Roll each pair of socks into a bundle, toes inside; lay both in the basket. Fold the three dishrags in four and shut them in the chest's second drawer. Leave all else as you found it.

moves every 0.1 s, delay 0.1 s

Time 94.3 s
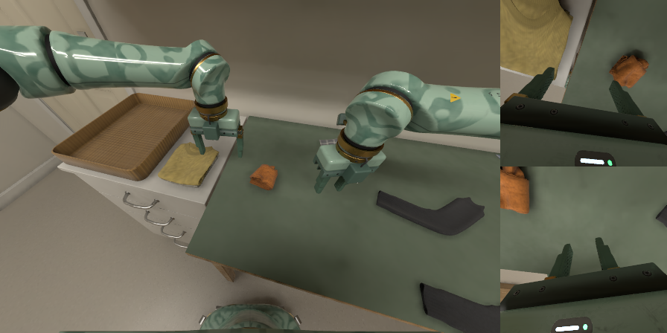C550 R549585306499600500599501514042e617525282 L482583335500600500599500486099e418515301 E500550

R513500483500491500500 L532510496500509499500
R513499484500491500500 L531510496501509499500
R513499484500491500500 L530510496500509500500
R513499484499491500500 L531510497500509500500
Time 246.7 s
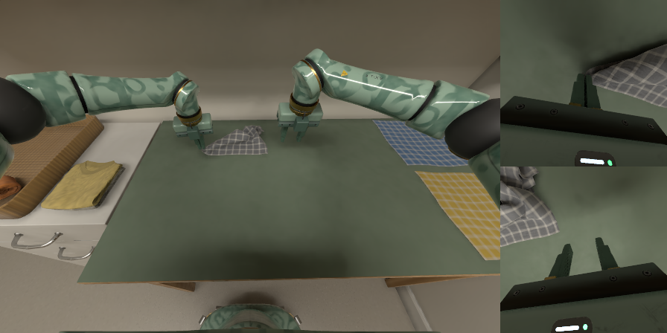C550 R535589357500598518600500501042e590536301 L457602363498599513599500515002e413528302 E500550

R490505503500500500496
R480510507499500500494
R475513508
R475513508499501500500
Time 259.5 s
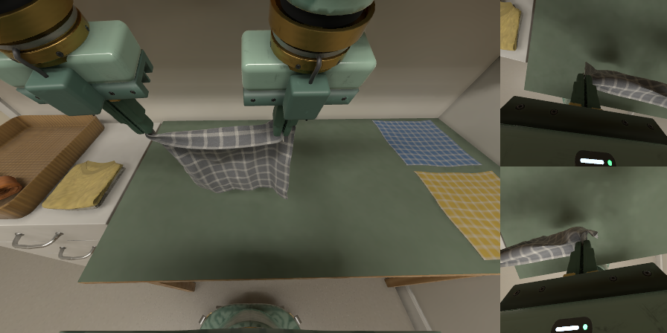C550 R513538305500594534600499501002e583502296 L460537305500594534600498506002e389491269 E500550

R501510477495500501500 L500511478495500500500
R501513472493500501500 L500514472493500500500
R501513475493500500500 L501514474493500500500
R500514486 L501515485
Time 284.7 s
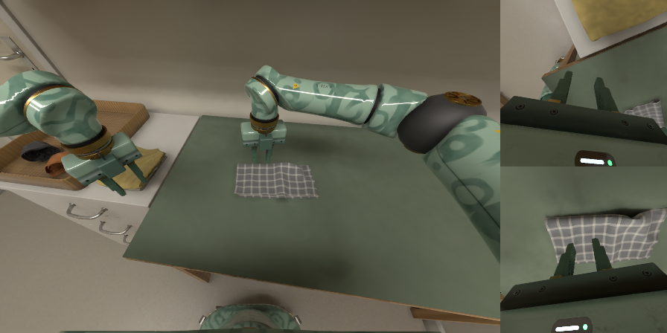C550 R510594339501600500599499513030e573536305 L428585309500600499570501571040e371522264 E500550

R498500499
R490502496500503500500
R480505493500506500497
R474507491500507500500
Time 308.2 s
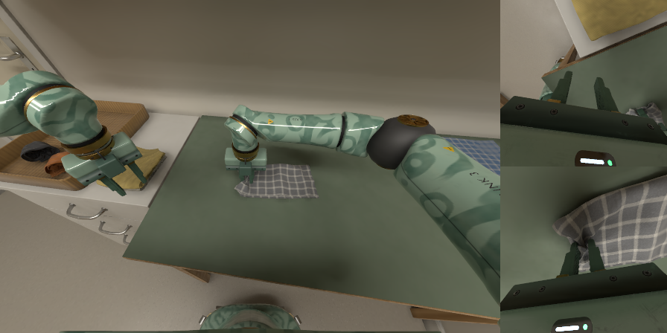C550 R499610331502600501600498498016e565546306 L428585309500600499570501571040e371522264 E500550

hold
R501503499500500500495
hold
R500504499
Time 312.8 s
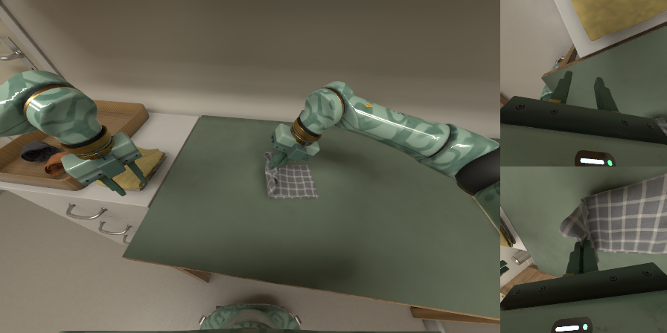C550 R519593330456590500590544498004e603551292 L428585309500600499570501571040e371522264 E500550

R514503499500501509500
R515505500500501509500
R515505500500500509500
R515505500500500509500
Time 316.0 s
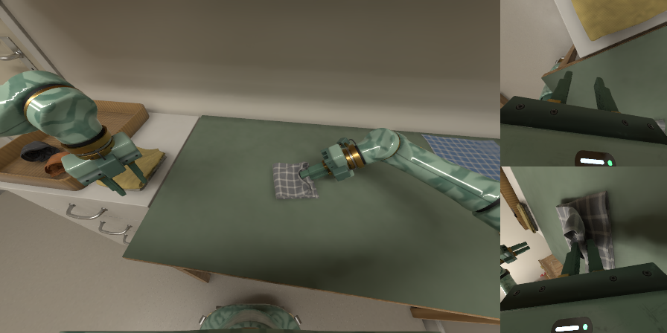C550 R544605330423564502564577498014e622564267 L428585309500600499570501571040e371522264 E500550

R510499499500500499500
R511499500
R511499500500500499500
R511499500500500499500
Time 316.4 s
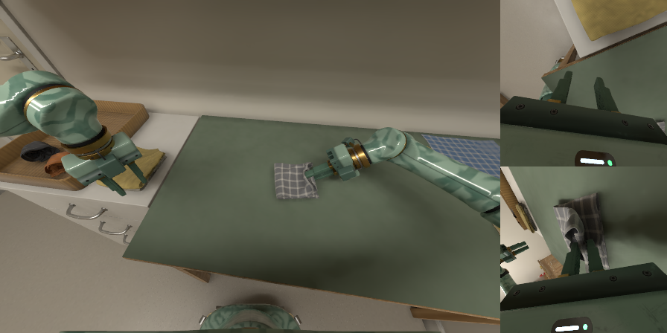C550 R548605330424565502565576498014e624562266 L428585309500600499570501571040e371522264 E500550

R511499499500500499500
R511499499500500499500
R511499499500500499500
R511499500500500499500
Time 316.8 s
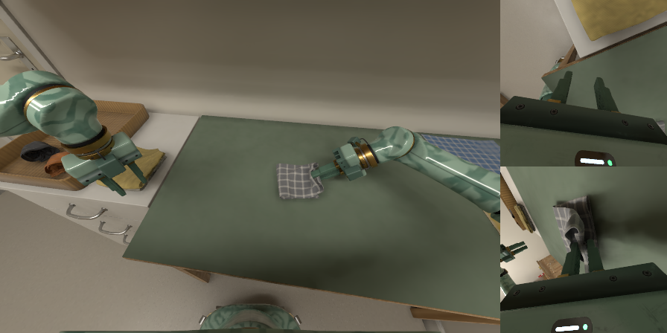C550 R552605329425566502566575498014e625561264 L428585309500600499570501571040e371522264 E500550

R511498500500500498506
R508495499500500492500
R505492499500500485505
R503490499499500482500
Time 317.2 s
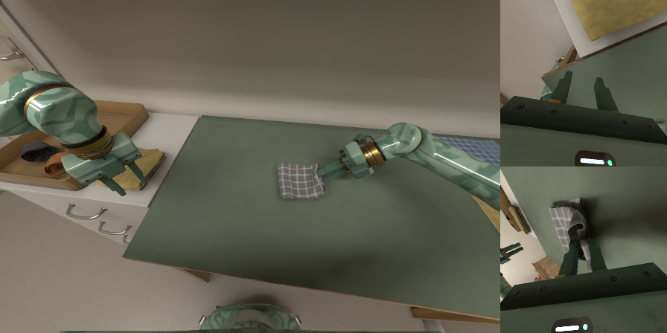C550 R556603329430572502572570498025e626559263 L428585309500600499570501571040e371522264 E500550

R504489499499500481505
R504489499500499481500
R503489499500499481500
R498490501499500483500
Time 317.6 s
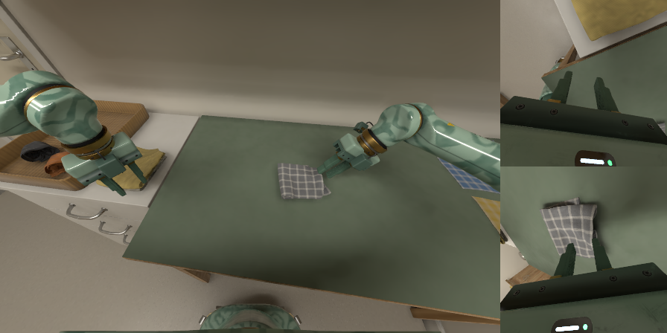C550 R558599329452588501588548498030e625553268 L428585309500600499570501571040e371522264 E500550

R491492504499500484505
R488493505500500485500
R487492505500500485500
R487492504500500485500
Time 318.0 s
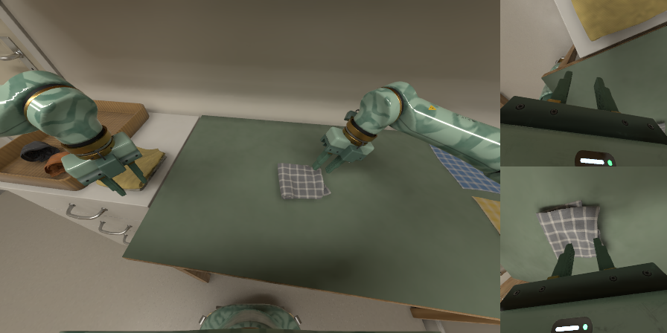C550 R555595331473596500596527497035e620548278 L428585309500600499570501571040e371522264 E500550

R488492505500500485505
R488492505500500485500
R489492505500500486500
R493495502500500491500
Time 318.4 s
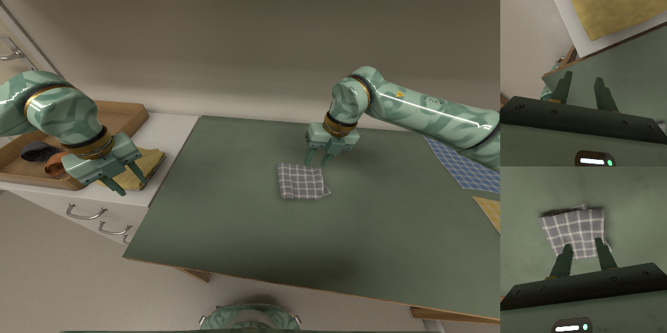C550 R549592333495600500600505497040e611542288 L428585309500600499570501571040e371522264 E500550

R497497500
hold
hold
R504507492500499500497
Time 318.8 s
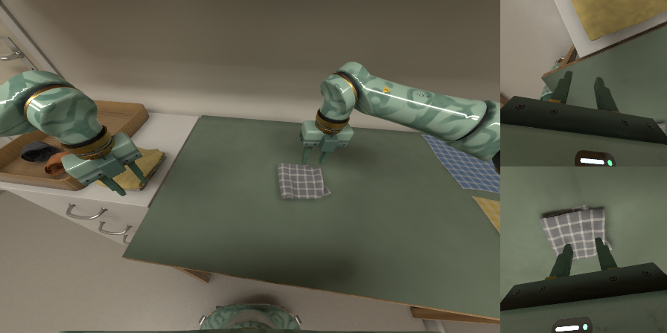C550 R548591334500600500600500497040e606539292 L428585309500600499570501571040e371522264 E500550

R509513483500499501495
R512516478
R512515479500500502500
R511516479
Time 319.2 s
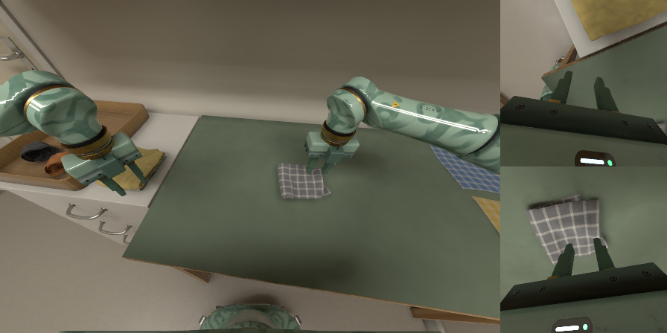C550 R551596327499600500600501498035e611542288 L428585309500600499570501571040e371522264 E500550

R510515481499500501500
R506514487
R502512495500500500497
R500511499500500500500
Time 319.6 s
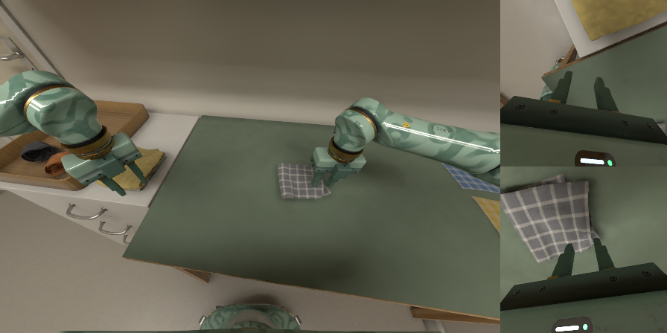C550 R555603321497600500600503498035e616546282 L428585309500600499570501571040e371522264 E500550

R500511500
R500511500
R500510499
R500506499
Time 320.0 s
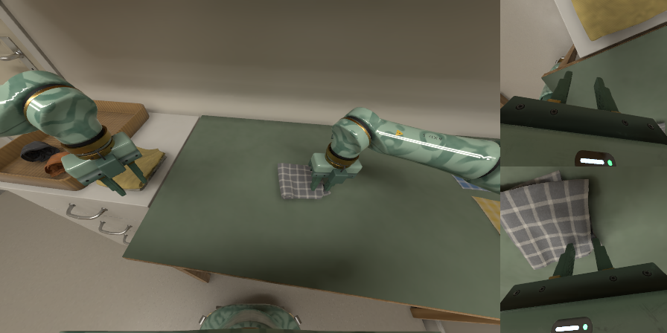C550 R555607321498600500600502498032e616548282 L428585309500600499570501571040e371522264 E500550

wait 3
R500500500
R500502500
R500503499
R500503499
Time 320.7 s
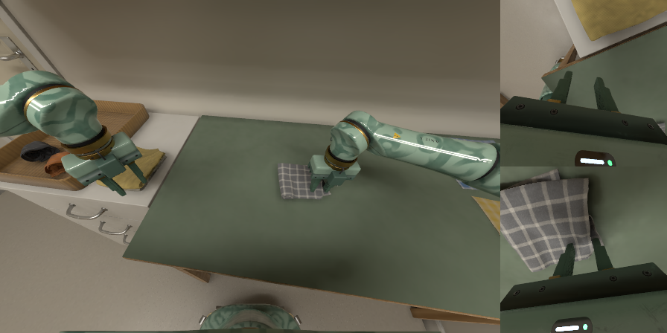C550 R555609321498600500600502498032e616549282 L428585309500600499570501571040e371522264 E500550

R500503499
R500504500
R500504499
hold
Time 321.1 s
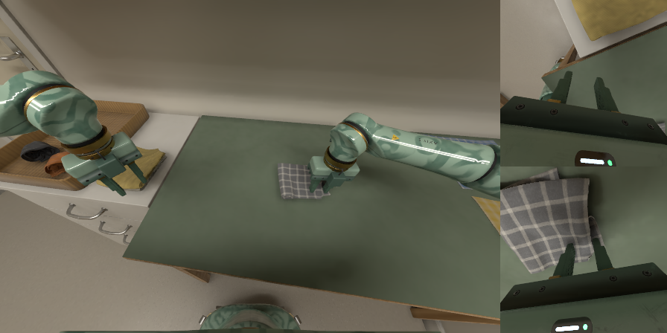C550 R555610321497600500600503498032e616550282 L428585309500600499570501571040e371522264 E500550

hold
R500503499
hold
hold
R500503499500500500497
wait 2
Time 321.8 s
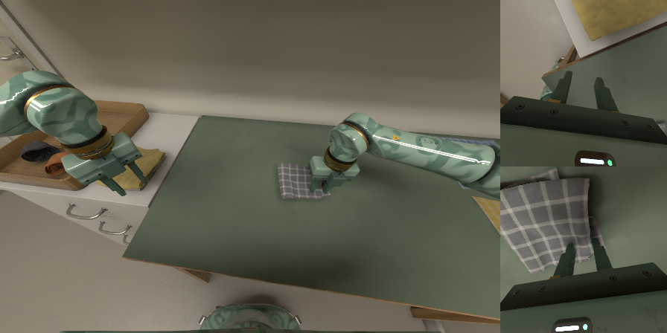C550 R555610321497600500600503498029e616550281 L428585309500600499570501571040e371522264 E500550

hold
R501503499500500499496
hold
hold
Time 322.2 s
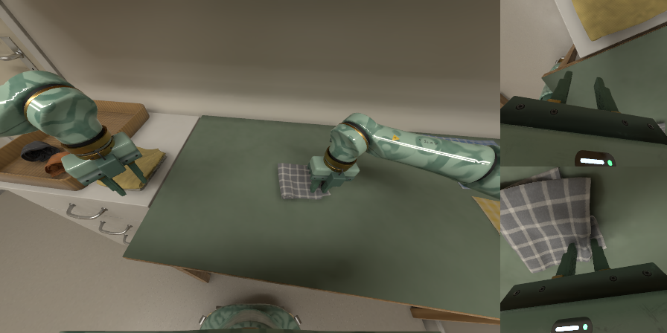C550 R555610321497600500600503498026e617550281 L428585309500600499570501571040e371522264 E500550

hold
R501503500499500499496
hold
hold
R502504499
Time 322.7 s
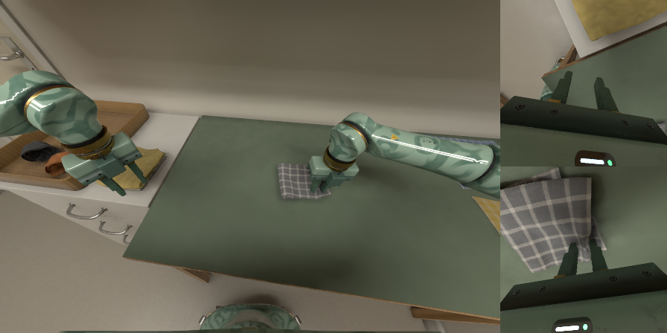C550 R554610321497600499600503498022e616550282 L428585309500600499570501571040e371522264 E500550

R502504499500500499495
R502503499
hold
hold
R502504500500500499496
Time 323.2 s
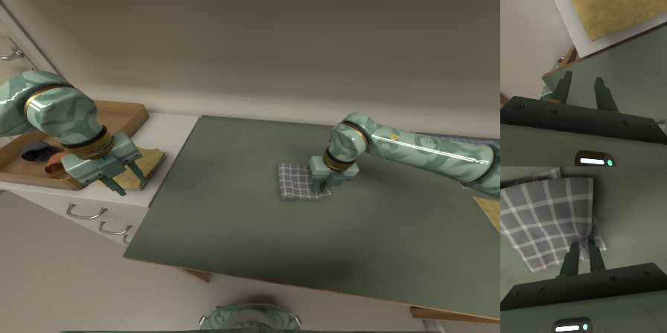C550 R554610321497600500600503498018e616550282 L428585309500600499570501571040e371522264 E500550

hold
R502503499
hold
R502504500500501500496
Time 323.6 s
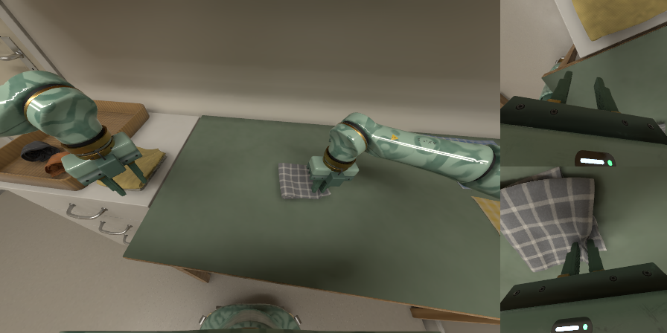C550 R554610321497600500600503498014e616550282 L428585309500600499570501571040e371522264 E500550

hold
R502503499500500499500
hold
R502504500500500499497
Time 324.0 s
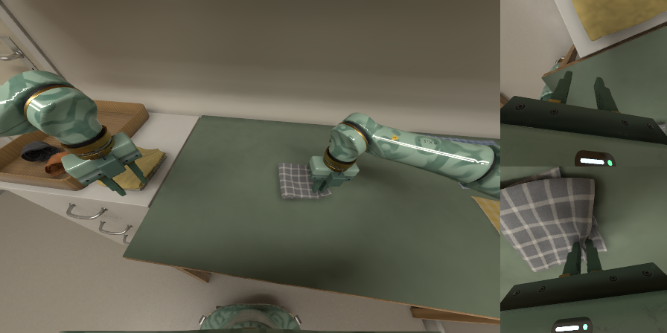C550 R554610321497600500600503498011e616550281 L428585309500600499570501571040e371522264 E500550

hold
R502503499
hold
R502504500500500499497
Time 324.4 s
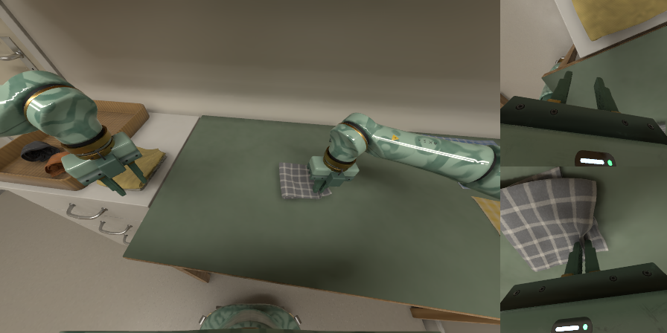C550 R554610321497600500600503498007e616550281 L428585309500600499570501571040e371522264 E500550

hold
R501503500500500499504
hold
R501503499500500499495
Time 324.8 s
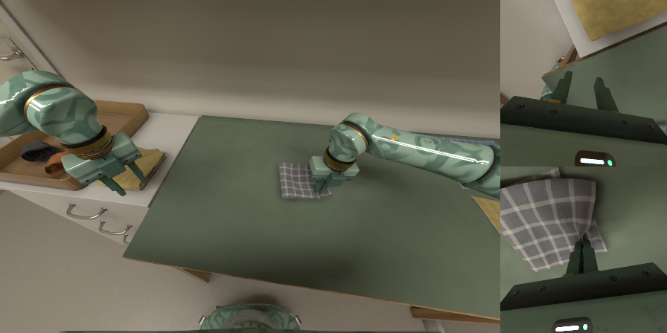C550 R554610321497600500600503498004e616550282 L428585309500600499570501571040e371522264 E500550

hold
hold
R501504500499500500500
hold
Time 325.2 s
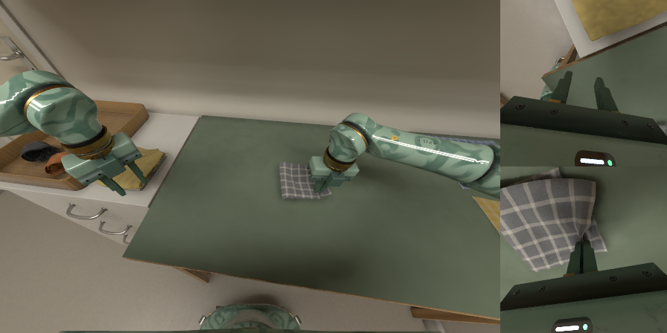C550 R554610321497600500600503498002e616550282 L428585309500600499570501571040e371522264 E500550

R501503499
hold
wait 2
R500497499500500498500
R499492499
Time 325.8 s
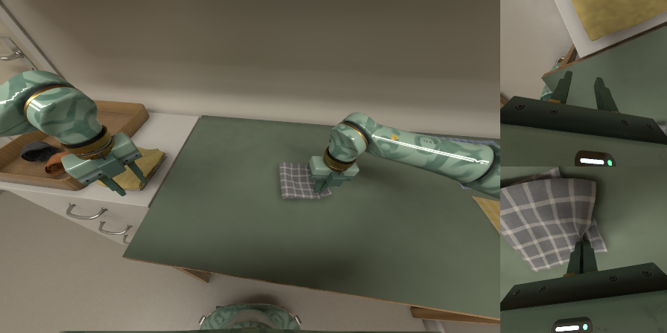C550 R554610321497600500600503498002e616550282 L428585309500600499570501571040e371522264 E500550

R498487500501501498500
R497485500501501497500
R494486499500500497500
R490488499499499497500
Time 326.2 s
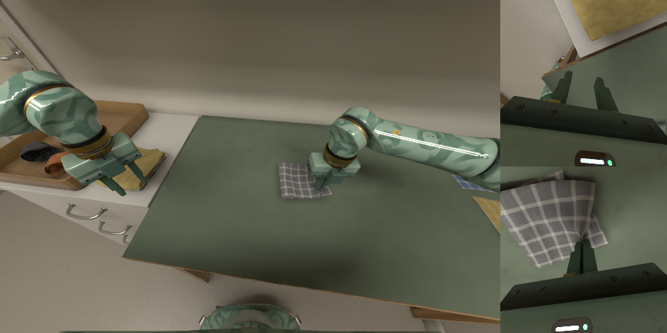C550 R554605321500600501600500497002e615547283 L428585309500600499570501571040e371522264 E500550

R489488499499499497500
R489488500500499497500
R489488499500499497500
R489488500500498497500
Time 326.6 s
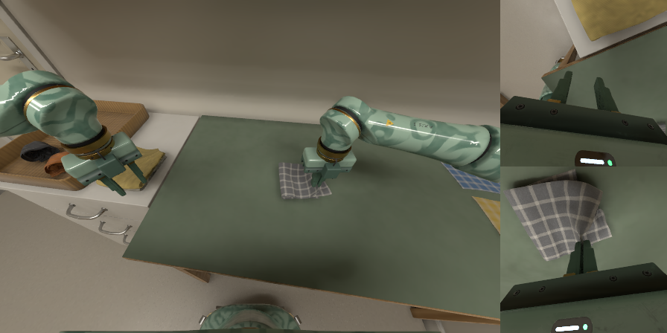C550 R549600321504600500600496499002e611544288 L428585309500600499570501571040e371522264 E500550

R489488500500498497500
R489488499500499497500
R488490499500499496500
R486493499500499496500
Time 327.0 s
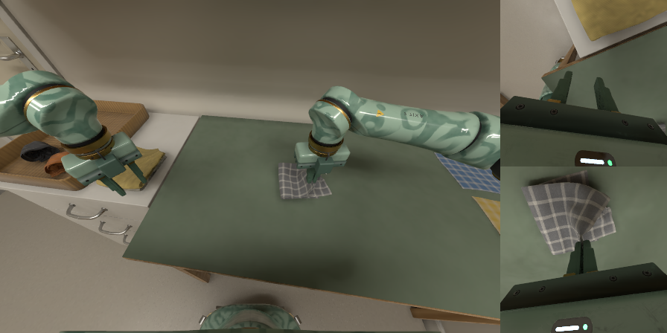C550 R545595321509600500600491501002e606541292 L428585309500600499570501571040e371522264 E500550

R485494500500500497500
R485494500500500497500
R486494499500499497500
R486494500500499496500
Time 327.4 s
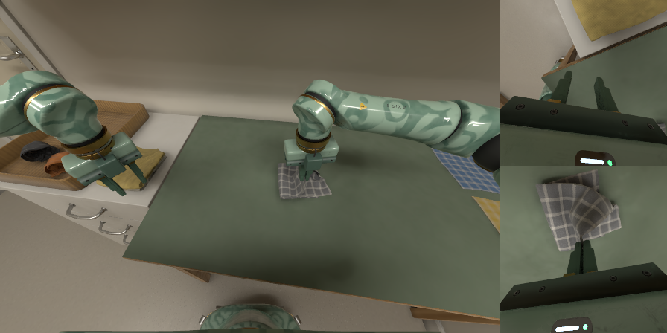C550 R539593321514599500599486501002e599538297 L428585309500600499570501571040e371522264 E500550

R486493500500500496500
R486493500500500497500
R486494499500499497500
R487495499500499497500
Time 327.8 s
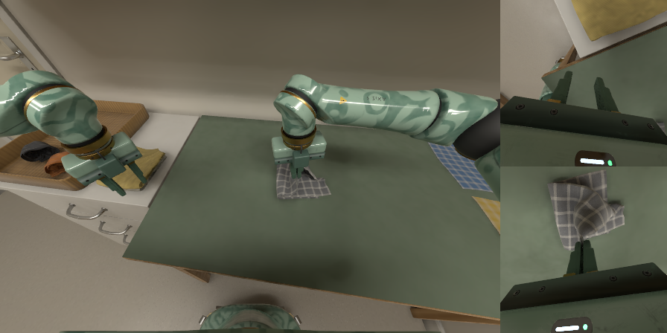C550 R533590321519598500598481502002e591535300 L428585309500600499570501571040e371522264 E500550

R491496500
hold
hold
R501500499
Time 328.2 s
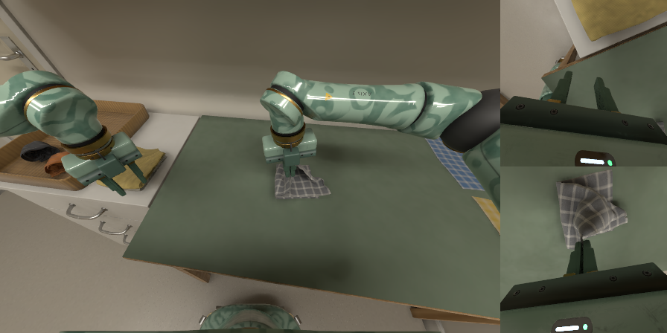C550 R529588321521598500598479503002e587533302 L428585309500600499570501571040e371522264 E500550

hold
R501500499
R506502499500500501500
R512504499500501503500
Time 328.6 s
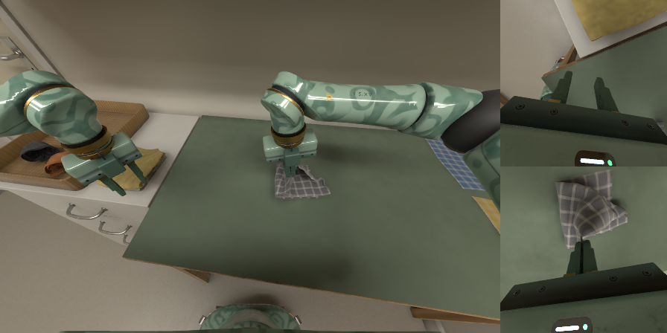C550 R529589321521598500598479503002e587533302 L428585309500600499570501571040e371522264 E500550

R515506499500501505500
R516506499500501505500
R515506499500500505500
R515505500500500505500
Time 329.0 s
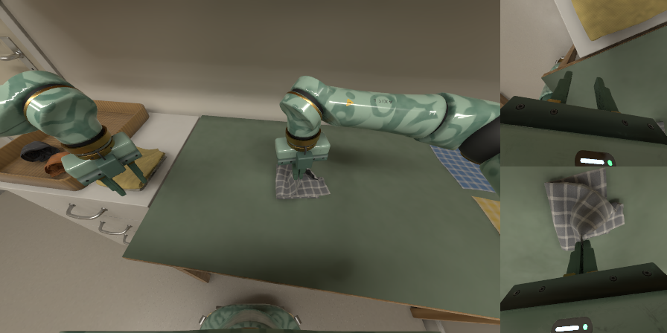C550 R535591321514599500599486501002e595536299 L428585309500600499570501571040e371522264 E500550

R515506499500501505500
R515506499500501505500
R513508499500501504500
R511509500500501503500
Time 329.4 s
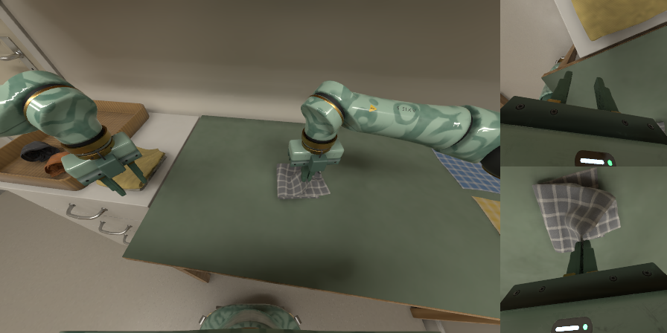C550 R541594321507600500600493501002e603540294 L428585309500600499570501571040e371522264 E500550

R510510500500501502500
R511510500500501502500
R511511500500501502500
R511511500500501503500
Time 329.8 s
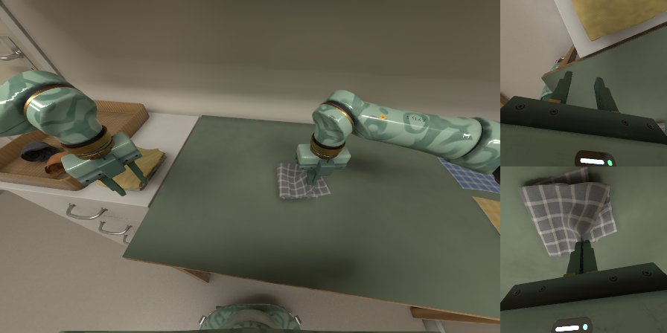C550 R546598321504600499600496499002e608543290 L428585309500600499570501571040e371522264 E500550

R510510500500501503500
R510510500501501502500
R507510499501501501500
R504510499
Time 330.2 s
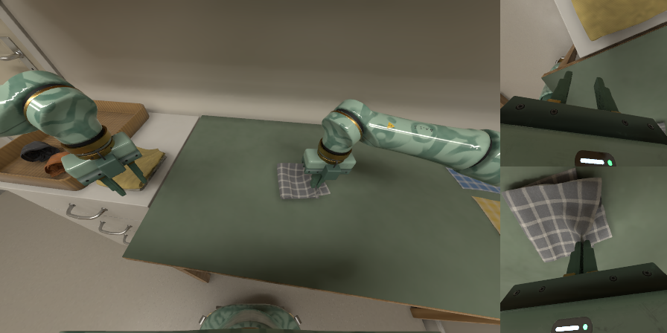C550 R550603321501600500600499498002e612546286 L428585309500600499570501571040e371522264 E500550

R502510500
R502510500500500500510
R503506500500500500506
R503502500
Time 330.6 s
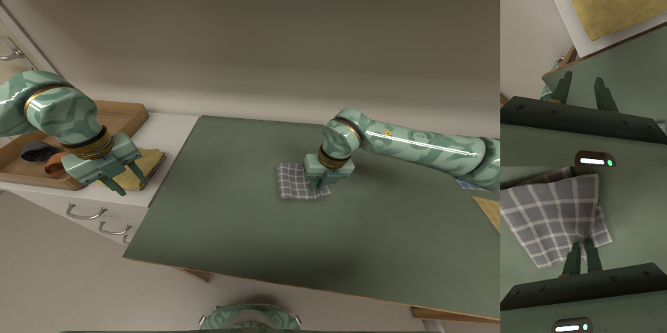C550 R551607321500600500600500498012e613548285 L428585309500600499570501571040e371522264 E500550

R503500500500500500507
R503499499500500500513
R503499499
hold
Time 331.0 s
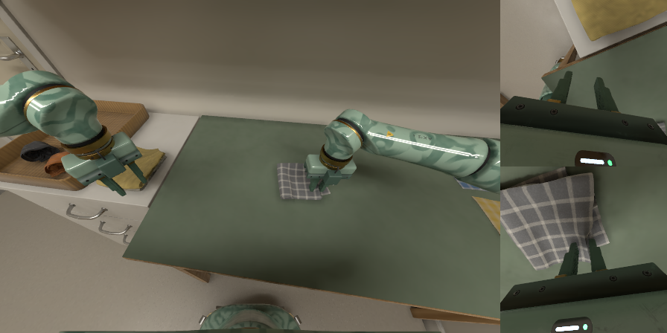C550 R553608321501600500600499498020e614548284 L428585309500600499570501571040e371522264 E500550

R501499500
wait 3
R500495500500502500500
R501490500500505500503
R501487500500506501500
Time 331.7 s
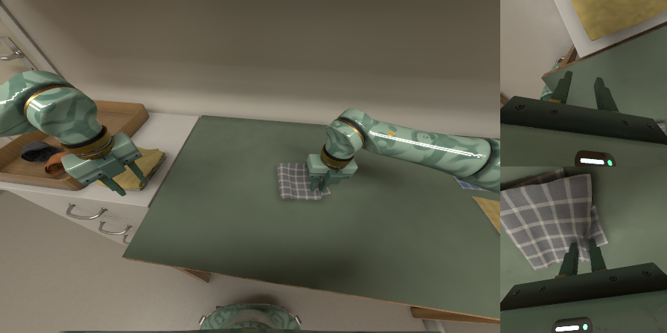C550 R553607321500600500600500497020e614548284 L428585309500600499570501571040e371522264 E500550

R501488500500506501500
R501488501500505500500
R501488501500506500503
R501492501500511500500
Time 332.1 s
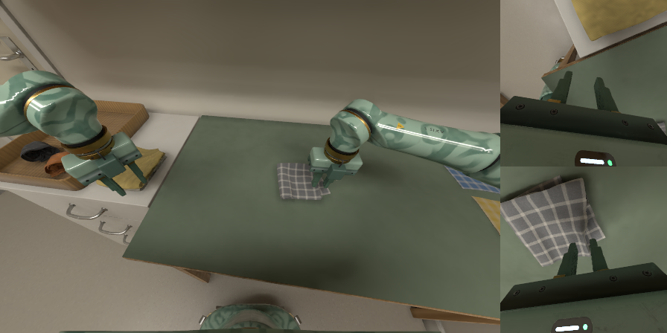C550 R554602321500600500599500488023e615546284 L428585309500600499570501571040e371522264 E500550

R502496502500515500500
R503498503500518500500
R503499503500518500504
R503499503499518500500
